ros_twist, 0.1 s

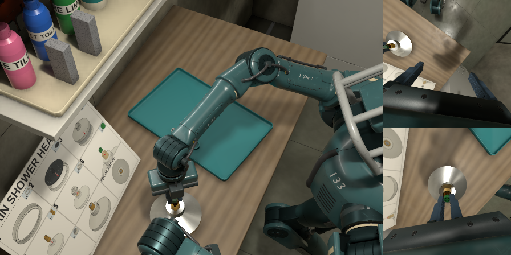R 496 68 113, 0 0 -100, -93 -36 0, 15. L 471 332 261, 0 0 -100, 0 100 0, 110. Base. Camera 382 638 1221, 7 -58 -81, -99 -10 -1

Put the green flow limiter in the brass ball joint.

right_twist: {linear: {x: 0.001, y: -0.004, z: -0.013}, angular: {x: 0.00, y: 0.00, z: 0.00}}
right_gripper: {position: 0.000}
left_twist: {linear: {x: 0.000, y: 0.000, z: 0.000}, angular: {x: 0.00, y: 0.00, z: 0.00}}
left_gripper: {position: 0.110}
cmd_vel: {linear: {x: 0.000, y: 0.000}, angular: {z: 0.00}}
